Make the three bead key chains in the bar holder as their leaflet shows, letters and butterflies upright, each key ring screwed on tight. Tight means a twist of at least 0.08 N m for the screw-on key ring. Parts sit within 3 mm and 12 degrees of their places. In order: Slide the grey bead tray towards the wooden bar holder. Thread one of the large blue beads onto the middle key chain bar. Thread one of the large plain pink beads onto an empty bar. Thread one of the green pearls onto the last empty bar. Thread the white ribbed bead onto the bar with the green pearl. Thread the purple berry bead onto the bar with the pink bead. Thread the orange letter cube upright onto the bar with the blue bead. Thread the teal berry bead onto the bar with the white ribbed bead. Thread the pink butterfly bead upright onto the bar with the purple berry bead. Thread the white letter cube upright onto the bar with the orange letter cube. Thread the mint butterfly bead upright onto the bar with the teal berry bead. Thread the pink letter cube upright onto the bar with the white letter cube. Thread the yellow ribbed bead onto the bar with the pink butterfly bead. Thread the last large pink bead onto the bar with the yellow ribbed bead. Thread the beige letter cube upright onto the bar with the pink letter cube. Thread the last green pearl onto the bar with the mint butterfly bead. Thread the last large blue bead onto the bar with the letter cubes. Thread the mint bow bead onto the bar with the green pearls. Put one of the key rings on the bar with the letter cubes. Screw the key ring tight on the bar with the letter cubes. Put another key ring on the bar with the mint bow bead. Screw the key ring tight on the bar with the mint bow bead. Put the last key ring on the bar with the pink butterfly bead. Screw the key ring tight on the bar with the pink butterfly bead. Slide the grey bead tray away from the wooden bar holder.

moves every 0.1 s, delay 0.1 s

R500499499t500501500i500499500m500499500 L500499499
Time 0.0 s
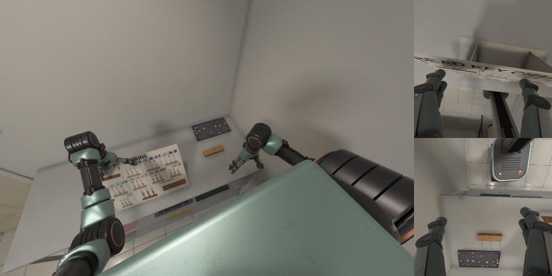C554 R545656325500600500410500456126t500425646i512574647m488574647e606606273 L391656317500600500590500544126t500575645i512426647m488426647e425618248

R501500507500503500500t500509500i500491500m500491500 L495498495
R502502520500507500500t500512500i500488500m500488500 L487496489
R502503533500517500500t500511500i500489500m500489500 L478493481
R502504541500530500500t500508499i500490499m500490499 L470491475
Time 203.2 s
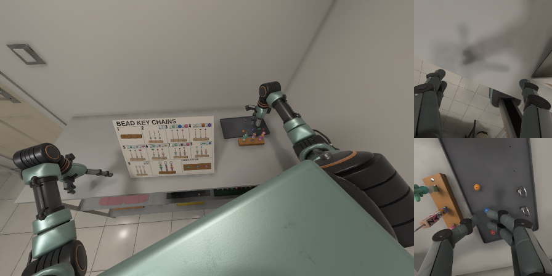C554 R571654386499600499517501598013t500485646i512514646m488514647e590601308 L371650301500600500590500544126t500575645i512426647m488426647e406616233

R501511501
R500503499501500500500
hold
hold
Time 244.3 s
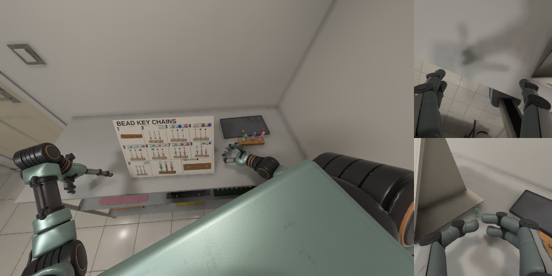C554 R525657344437543565566486574006t500485628i512505629m488513629e610601252 L371650301500600500590500544126t500575645i512426647m488426647e406616234

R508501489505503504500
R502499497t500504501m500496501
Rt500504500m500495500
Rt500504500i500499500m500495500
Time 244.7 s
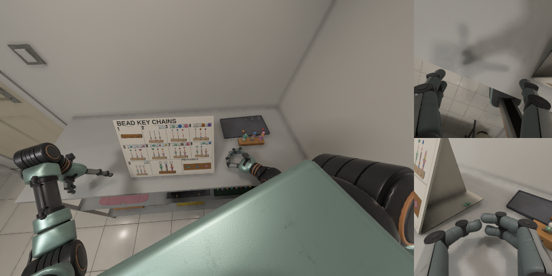C554 R529658340438536570570485570000t500490629i512505630m488509631e609600244 L371650301500600500590500544126t500575645i512426647m488426647e406616234

R498499501501499498500t500499500m500499500
R495498504503497494500t500504497i500495498m500496498
R492498507504494489500t500510493i500491495m500492495
R490498508504491485500t500515489i500488492m500488492
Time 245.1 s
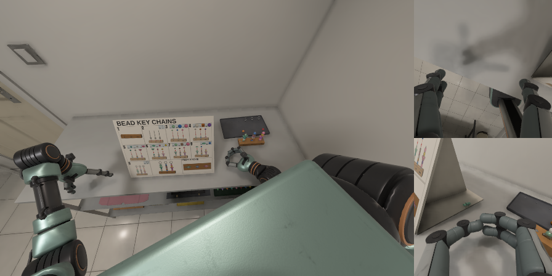C554 R527658341438538569567479571000t500493628i512503630m488505630e609601245 L371650301500600500590500544126t500575645i512426647m488426647e406616234

R491499508504488482500t500511493i500491494m500491495
R494501507503486480500t500506497i500495497m500495498
R497501505502484479500t500502500i500498499m500499500
R498501504502483479500t500498502i500502501m500502501
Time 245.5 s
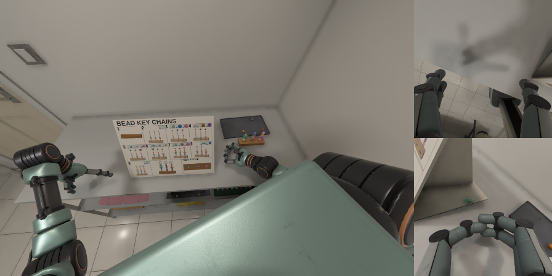C554 R524658344439552559544460580000t500497627i512501629m488502629e609602252 L371650301500600500590500544126t500575645i512426647m488426647e406616234

R499500503502482480500t500497502i500503501m500503501
R499499502502482480500
R499498501503482480500t500498500i500501500
R499498500503482482500t500499500
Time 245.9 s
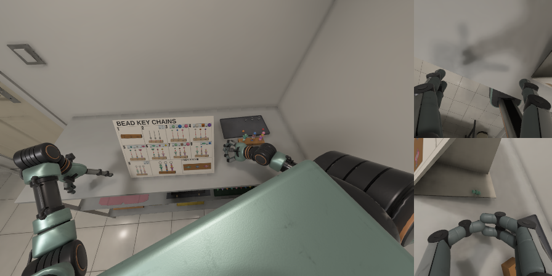C554 R523659346443569545506449586000t500494628i512504630m488505630e611602262 L371650301500600500590500544126t500575645i512426647m488426647e406616234

R500498500503480482500m500499500
R500498501502480483500t500501500i500499500
R500499501502480483500t500507496i500494497m500494497
R501499501502479483500t500512492i500490494m500490494
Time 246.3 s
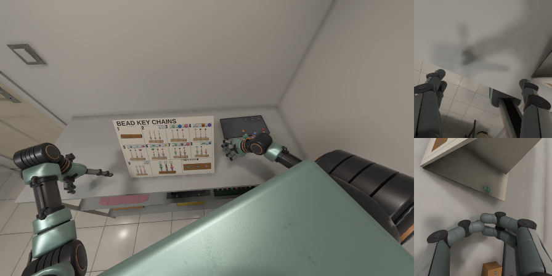C554 R523659346452581533468449580000t500494628i512504630m488504630e607605268 L371650301500600500590500544126t500575645i512426647m488426647e406616234

R502499501501479484500t500507495i500493496m500494496
R502499502500479484500t500501499i500498499m500498499
R503500502500478484500t500497502i500502501m500502501
R503500502500478485500t500497502m500502501
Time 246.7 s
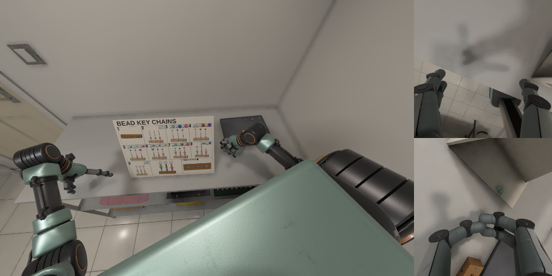C554 R524659347464591520433460563000t500496627i512502629m488503629e598613273 L371650301500600500590500544126t500575645i512426647m488426647e406616234

R504499503500478485500
R505499505501478485500
R506499505501478484500
R507498504500478485500
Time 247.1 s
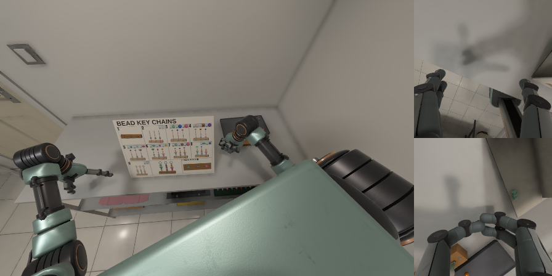C554 R527660348480597511409477535000t500494628i512503630m488504630e585619278 L371650301500600500590500544126t500575645i512426647m488426647e406616234

R507498503498480486500
R507498500496483489500t500500501
R506498498495487492500
R505498497495491495500t500501500i500499499
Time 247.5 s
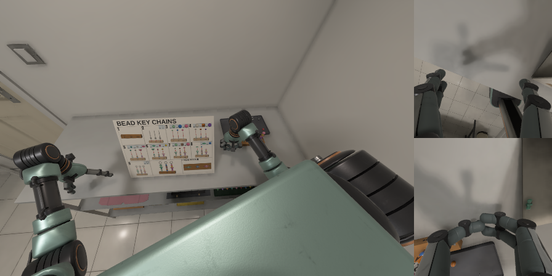C554 R530659349496600504400496508000t500494628i512503630m488504630e574623282 L371650301500600500590500544126t500575645i512426647m488426647e406616234

R503499497497495497500i500499500
hold
hold
hold
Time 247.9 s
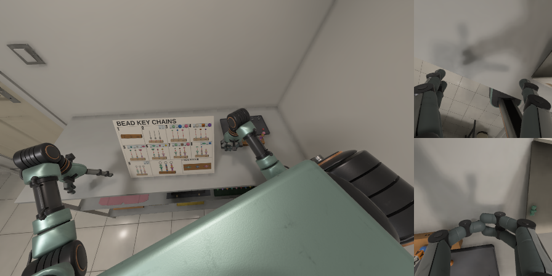C554 R531659348500600500400500502000t500495628i512503630m488504630e571623283 L371650301500600500590500544126t500575645i512426647m488426647e406616234

Rt500494505i500505504m500506505
Rt500469516i500525516m500525516
Rt500438514i500568513m500567513
Rt500420498i500581501m500587495
Rt500434485i500572484m500571484
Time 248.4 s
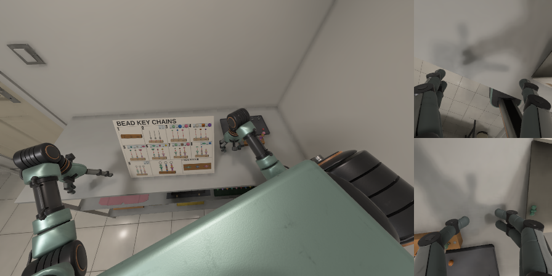C554 R531659348500600500400500502074t500453645i512544649m488546648e571623283 L371650301500600500590500544126t500575645i512426647m488426647e406616234

Rt500461482m500538483
Rt500483489i500519487m500515490
Rt500492494
Rt500496497
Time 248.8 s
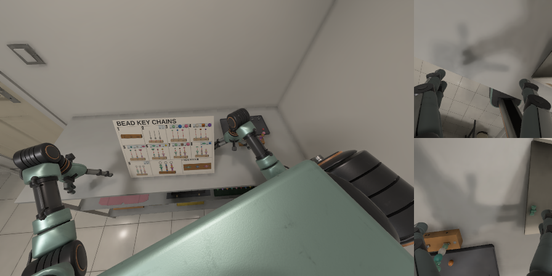C554 R531659348500600500400500502126t500401628i512600631m488600630e571623283 L371650301500600500590500544126t500575645i512426647m488426647e406616234

R495502498m500501499
R487507498500501500500i500501499
R485513498500502500500
R488517498500503500500
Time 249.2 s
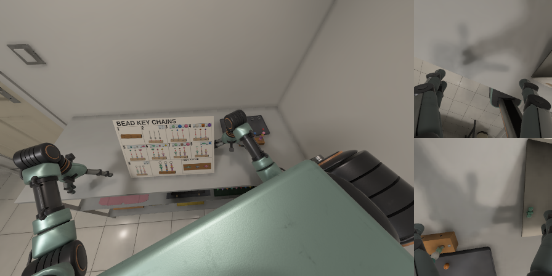C554 R527661348500600500400500503126t500398626i512601629m488602629e567625282 L371650301500600500590500544126t500575645i512426647m488426647e406616234

R493516498
R498513498
R501508499
R501503499
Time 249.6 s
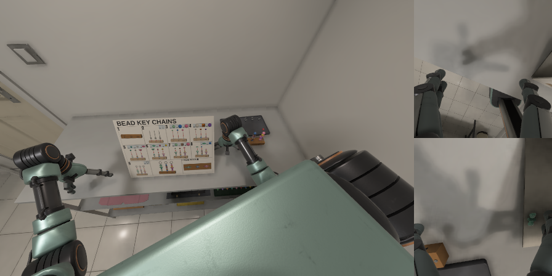C554 R525668348500600500400500505126t500398626i512601629m488602629e562626279 L371650301500600500590500544126t500575645i512426647m488426647e406616234

hold
R500499499
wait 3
R501499500
hold
hold
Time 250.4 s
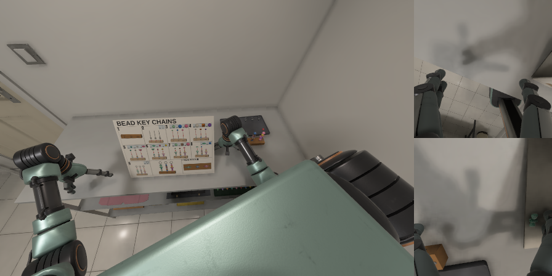C554 R525669348500600500400500505126t500398626i512601629m488602629e562626279 L371650301500600500590500544126t500575645i512426647m488426647e406616234

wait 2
R500500499
hold
R500501499
hold
R501501499
R501501499
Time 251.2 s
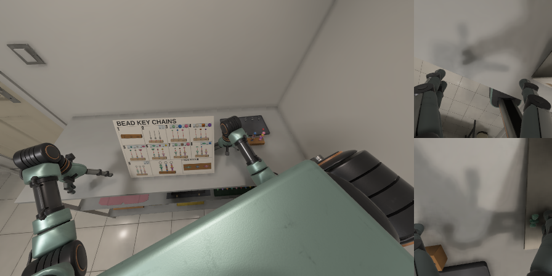C554 R525669348500600500400500505126t500398626i512601629m488602629e561627279 L371650301500600500590500544126t500575645i512426647m488426647e406616234

R500501499
R501499499i500502499
hold
R500499500i500501499
